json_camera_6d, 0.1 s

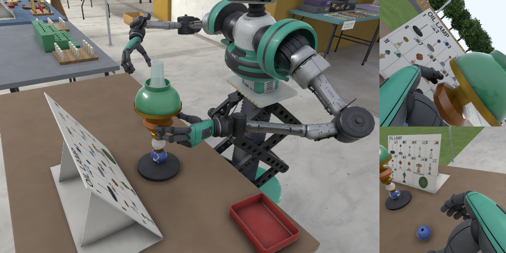R -205 -251 1122, 46 89 0, -70 36 -62, 72, tips 15 3 124, 21 90 125, 4 90 125, -12 91 122, -27 92 108. L -65 -12 809, -93 -23 27, 36 -49 80, 96, tips 15 11 123, 23 -105 124, 6 -105 125, -10 -41 65, -22 -40 59. Base. Camera 618, 5 -84 -55
{"right": {"position": [-0.205, -0.251, 1.122], "rotation": [0.546, -0.287, -0.787, -0.700, 0.361, -0.617], "gripper": 0.072, "thumb": [0.015, 0.003, 0.124], "index": [0.021, 0.090, 0.125], "middle": [0.004, 0.090, 0.125], "ring": [-0.012, 0.091, 0.122], "little": [-0.027, 0.092, 0.108]}, "left": {"position": [-0.065, -0.012, 0.809], "rotation": [0.052, -0.840, -0.540, 0.357, -0.489, 0.796], "gripper": 0.096, "thumb": [0.015, 0.011, 0.123], "index": [0.023, -0.105, 0.124], "middle": [0.006, -0.105, 0.125], "ring": [-0.010, -0.041, 0.065], "little": [-0.022, -0.040, 0.059]}, "base": [0.000, 0.000, 0.000]}

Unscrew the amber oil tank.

{"right": {"position": [-0.205, -0.251, 1.123], "rotation": [0.546, -0.287, -0.787, -0.699, 0.362, -0.617], "gripper": 0.072, "thumb": [0.015, 0.003, 0.124], "index": [0.021, 0.090, 0.125], "middle": [0.004, 0.090, 0.125], "ring": [-0.012, 0.091, 0.122], "little": [-0.027, 0.092, 0.108]}, "left": {"position": [-0.067, -0.007, 0.799], "rotation": [0.054, -0.840, -0.540, 0.579, -0.414, 0.702], "gripper": 0.096, "thumb": [0.015, 0.011, 0.124], "index": [0.023, -0.105, 0.124], "middle": [0.006, -0.105, 0.125], "ring": [-0.010, -0.040, 0.065], "little": [-0.021, -0.040, 0.059]}, "base": [0.000, 0.000, 0.000]}
